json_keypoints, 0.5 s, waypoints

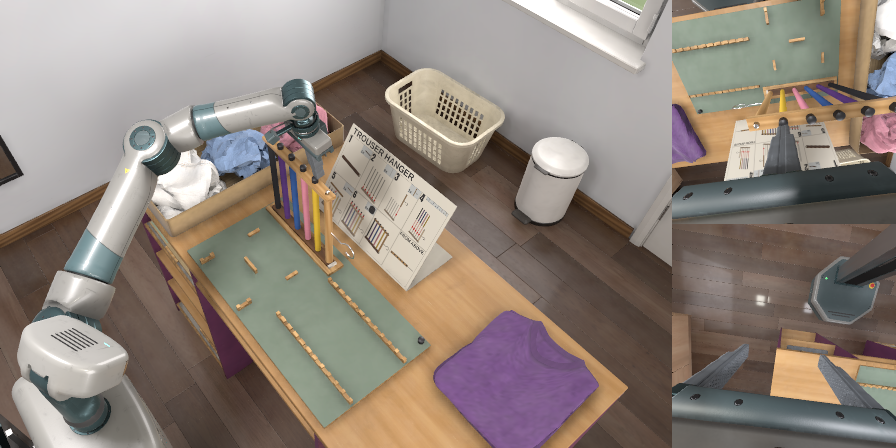R 330 -506 311, 0 0 -100, 0 100 0, 128. L 754 296 357, 18 0 -98, 0 100 0, 0. Base. Camera 143 -552 1442, 39 49 -78, 79 -62 0
{"right": {"points": [330.5, -506.6, 431.2, 330.4, -580.2, 310.9, 330.4, -432.3, 311.4]}, "left": {"points": [732.7, 296.3, 475.0, 754.0, 305.8, 356.9, 754.0, 285.8, 357.0]}, "base": [0.0, 0.0, 0.000]}

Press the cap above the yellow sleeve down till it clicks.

{"right": {"points": [332.3, -505.7, 432.1, 332.1, -579.6, 312.0, 332.1, -431.6, 312.2]}, "left": {"points": [736.1, 296.7, 479.6, 756.1, 319.3, 361.1, 756.1, 273.3, 361.3]}, "base": [0.1, -0.1, 0.000]}
